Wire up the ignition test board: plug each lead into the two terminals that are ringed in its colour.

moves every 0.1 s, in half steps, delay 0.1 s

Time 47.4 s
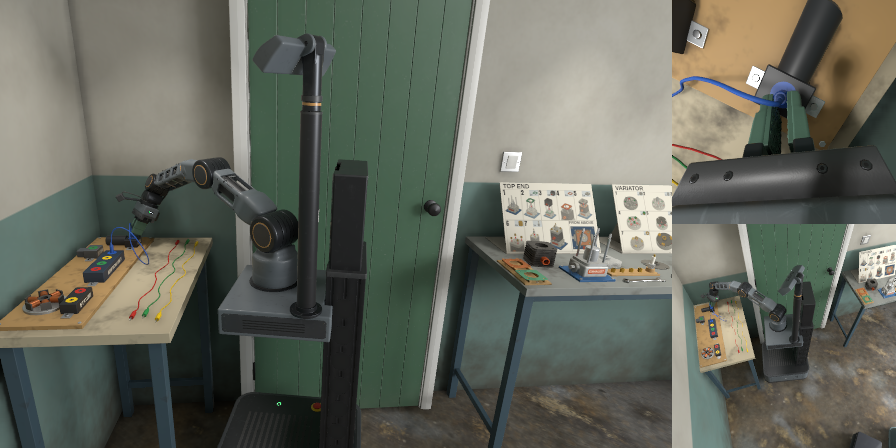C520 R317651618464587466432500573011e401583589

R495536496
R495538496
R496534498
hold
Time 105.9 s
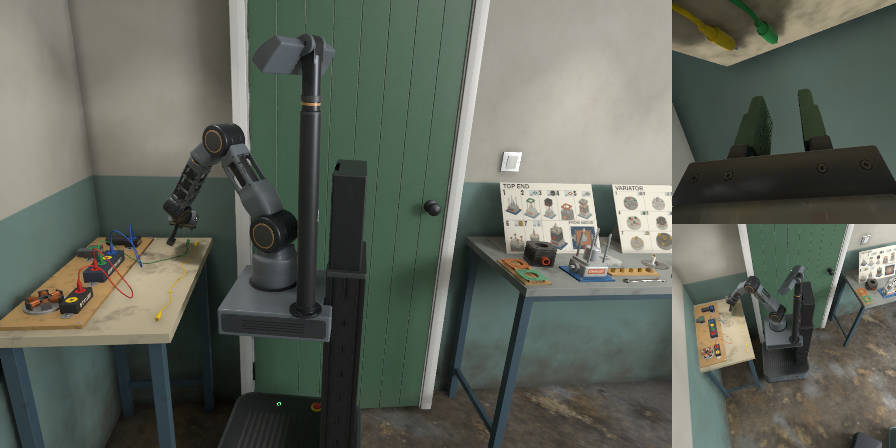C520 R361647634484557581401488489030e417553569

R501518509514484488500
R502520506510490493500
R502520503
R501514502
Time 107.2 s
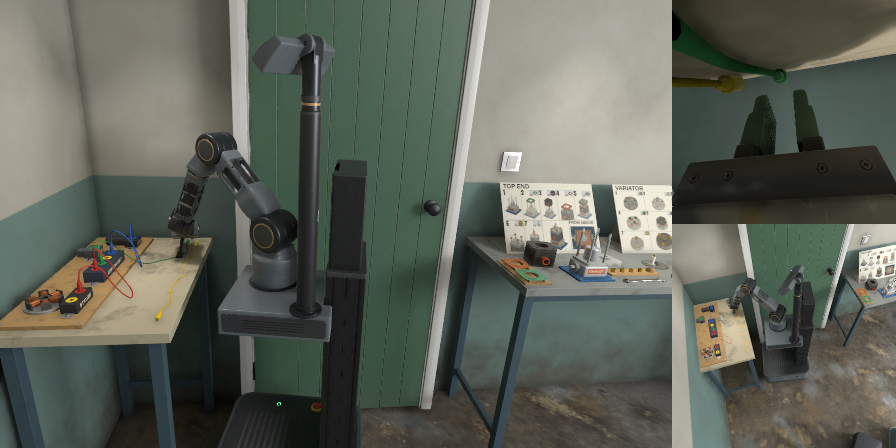C520 R359658636478550584403500475022e409561574

R500514500
R500508500
hold
hold
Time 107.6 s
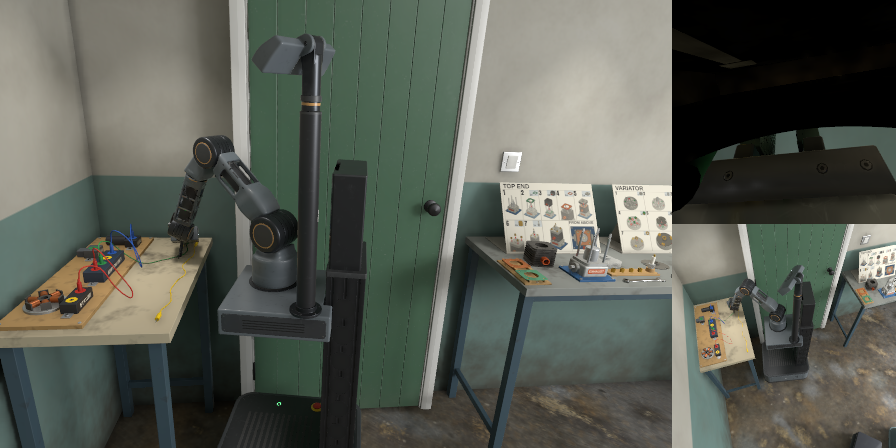C520 R359661636478550584403500475022e408563574

R500500500500500500478
hold
hold
hold
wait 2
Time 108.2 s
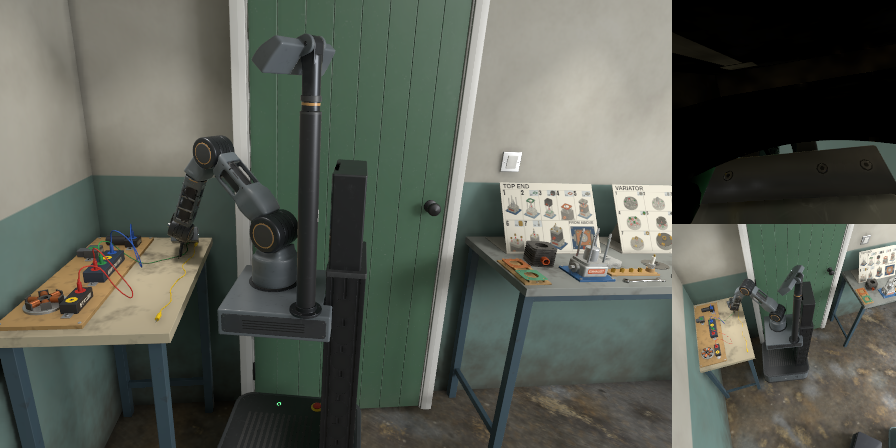C520 R359661636478550584403500475011e408563574

hold
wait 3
R499476498
R496452498497502499500
R490438492486510504500
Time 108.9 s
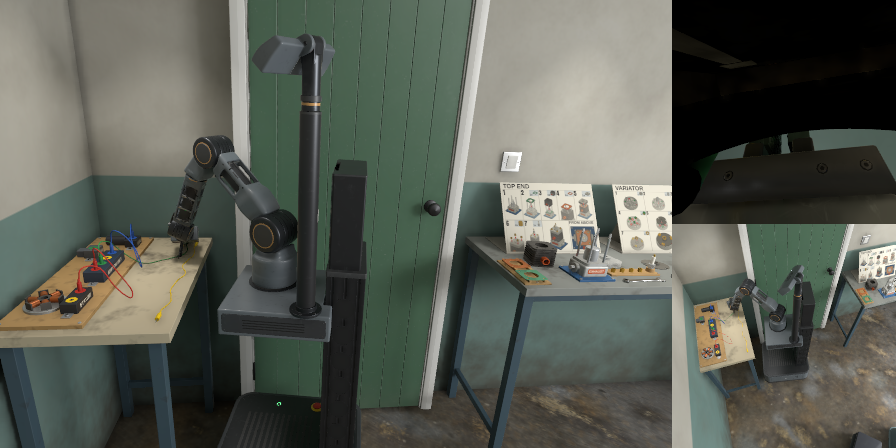C520 R359660636478550584403500475010e409562574

R482434488476518511500
R474438483471520514500
R472446480471520514500
R468456478471520514500
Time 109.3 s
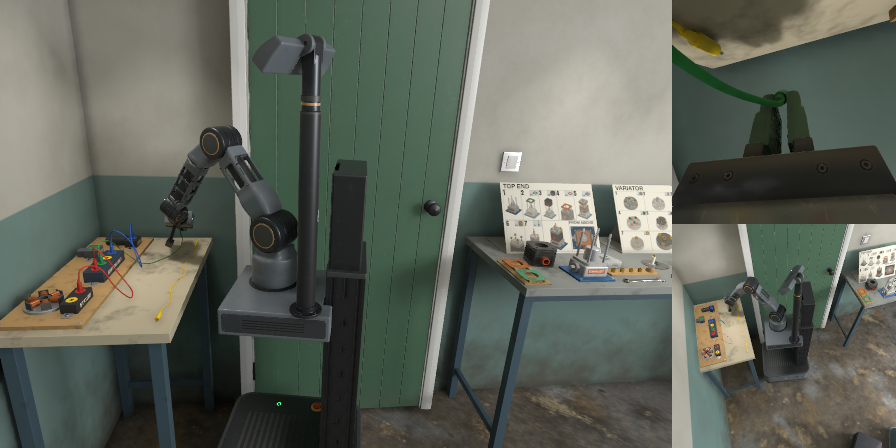C520 R355645633484563576401489488010e417553568

R464458476470522516500
R463462474468522514500
R459466472468520514500
R457468468468520514500
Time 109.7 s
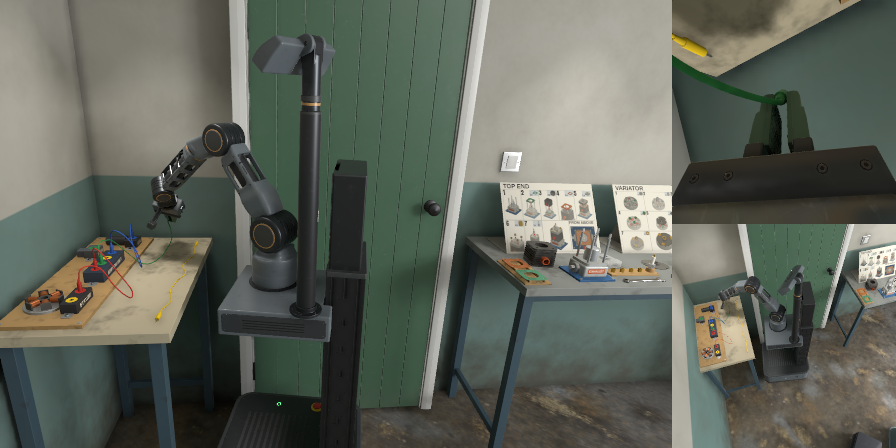C520 R348637628488575565402479505010e418552567

R457470468470520513500
R457474468471520514500
R456476467470522516500
R456478467470522516500
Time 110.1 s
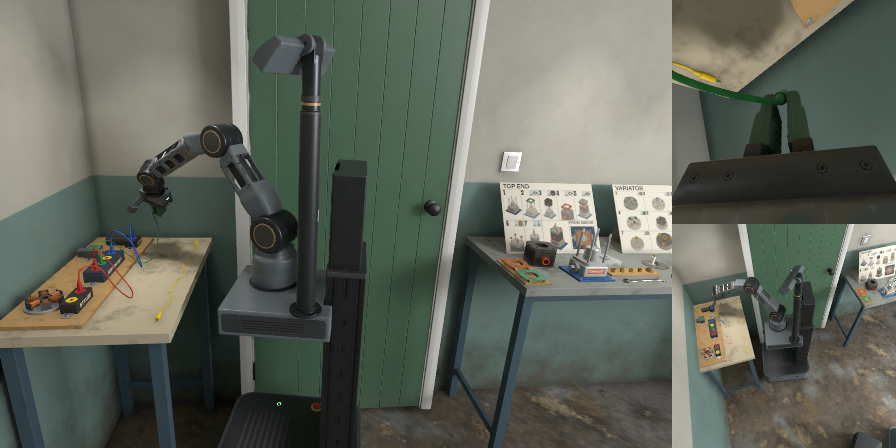C520 R339630622488586549407473525010e416553566

R453478466471520514500
R452480465470520513500
R452482465470520513500
R454486463470520516500
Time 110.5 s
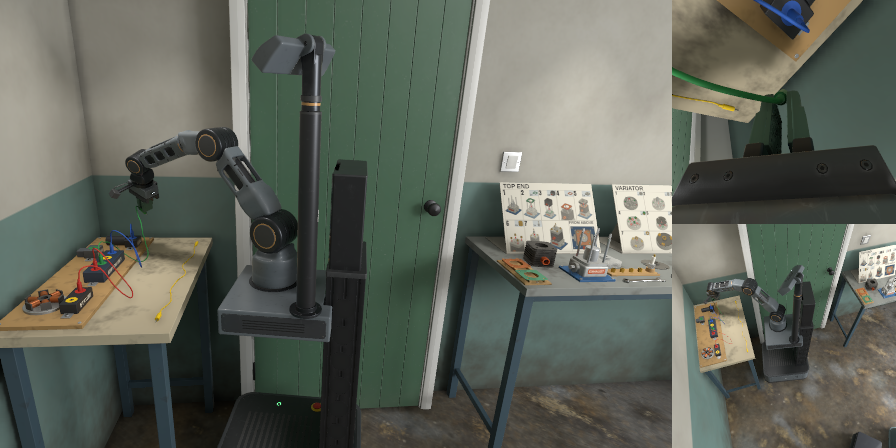C520 R329625614485594531416471546010e412556567

R454488463470520516500
R452490465471520514500
R452494465470520513500
R452498465470522513500
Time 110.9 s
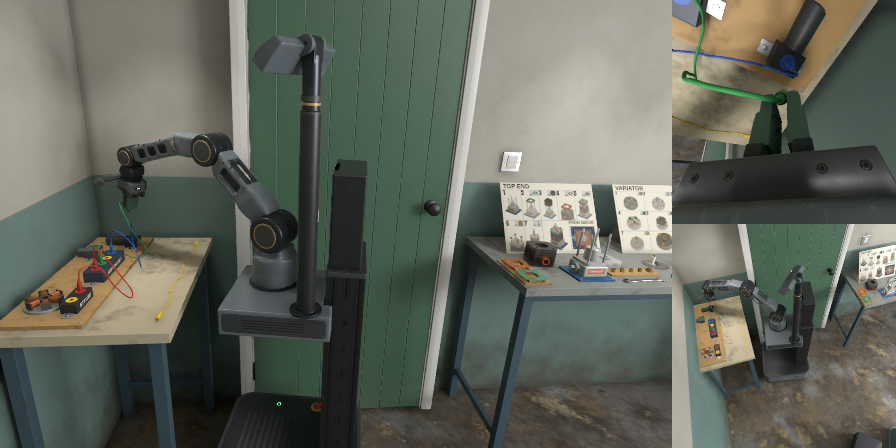C520 R319623606478597513427475564010e408561569

R453500466470522516500
R455506465470520516500
R456510467471520514500
R456518467471520514500
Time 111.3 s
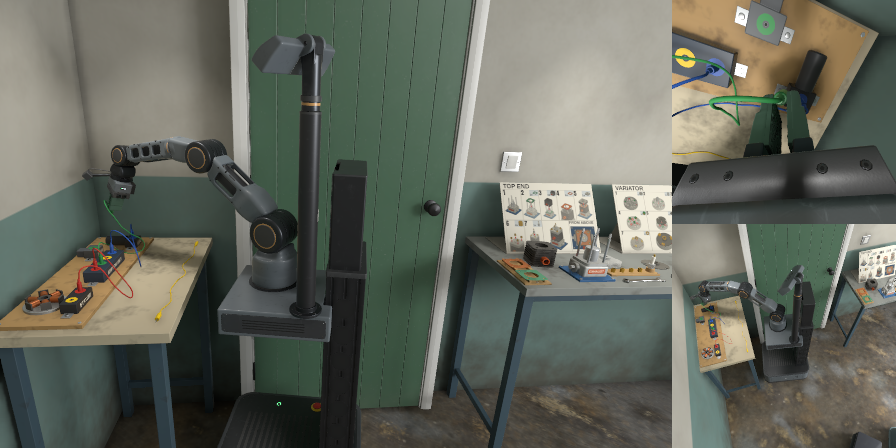C520 R309623599469595495441485579010e403566570

R459528467471520514500
R464548471474518512500
R466566475481514511500
R476574482489508505500
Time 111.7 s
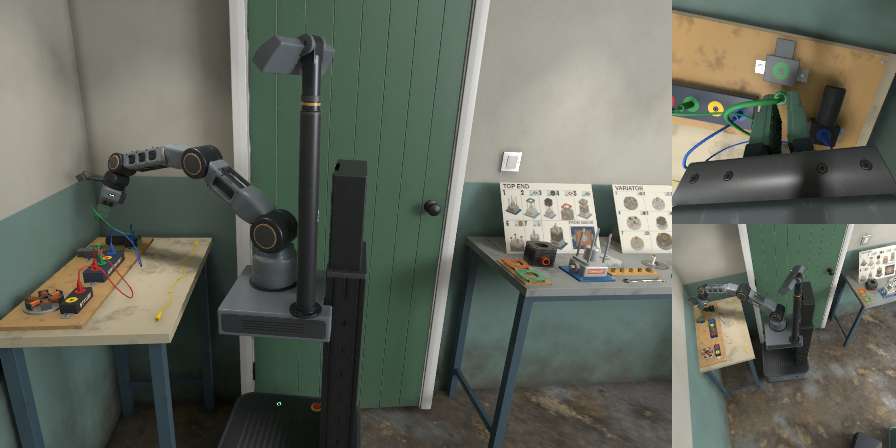C520 R300629592458589482455497589010e399571571

R488566493497502502500
R496548498
R500534500
R502518499
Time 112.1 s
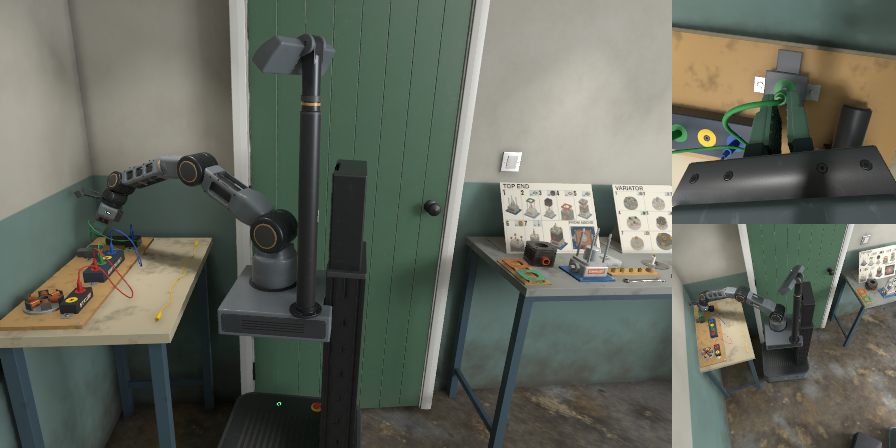C520 R296643589455587479458500591010e396577572

hold
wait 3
R500498500
hold
hold
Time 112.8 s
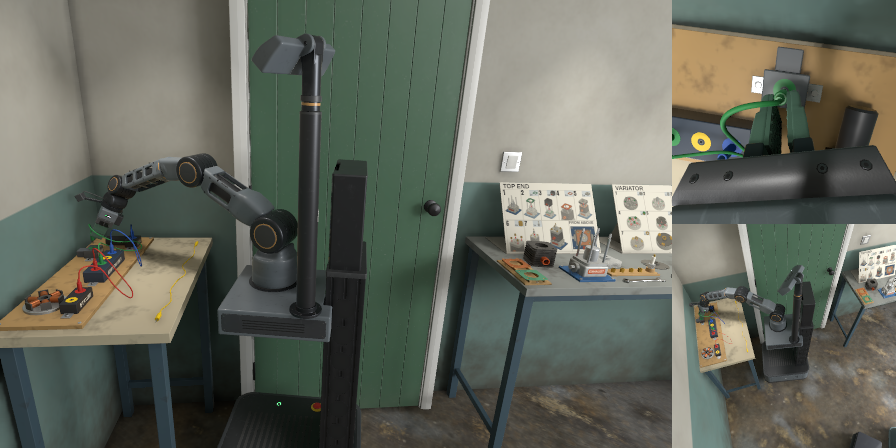C520 R297645589455587479458500591010e395577572

hold
R497506499501500497500
R495514496
R495516496501500497500
R499512498
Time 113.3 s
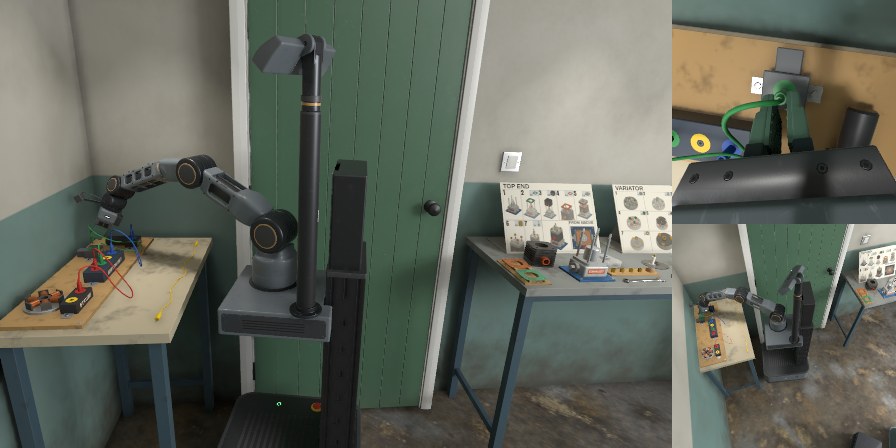C520 R296647589456587479457500590010e394579572

R500508500
R500508500
R500506500
R501506502
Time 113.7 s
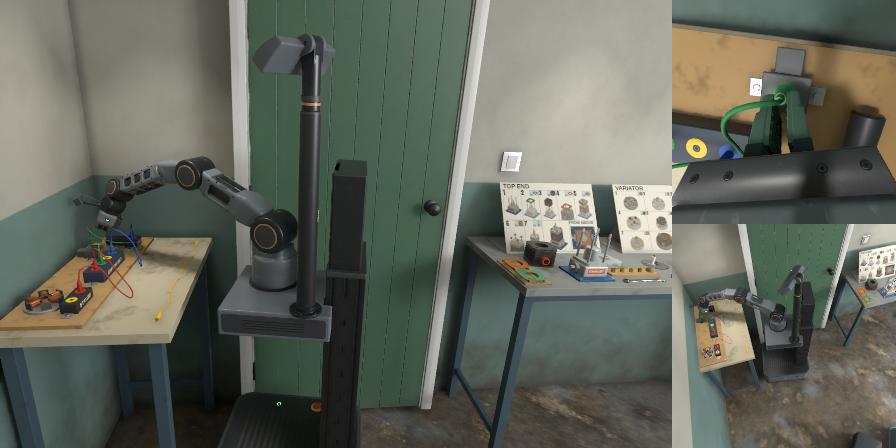C520 R296649589456588479458500591010e394580572

R501506502
R500508500
hold
hold
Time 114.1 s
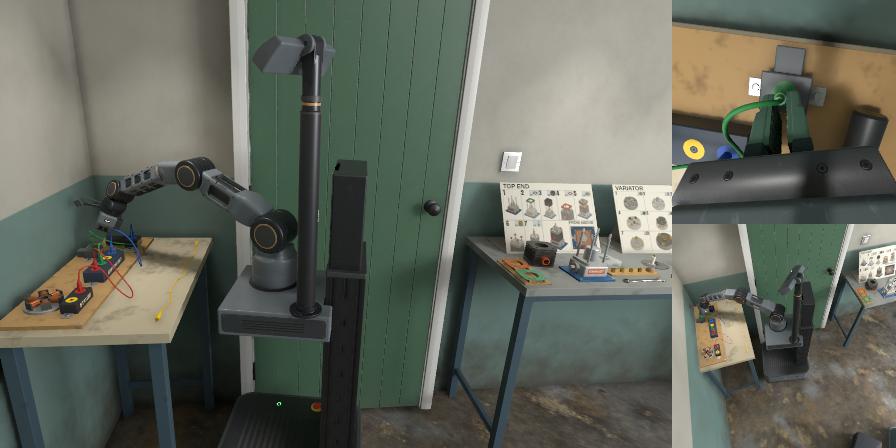C520 R296650589456587479458501591010e394580572

hold
R498504501
R498510501
R497518499
R497526499
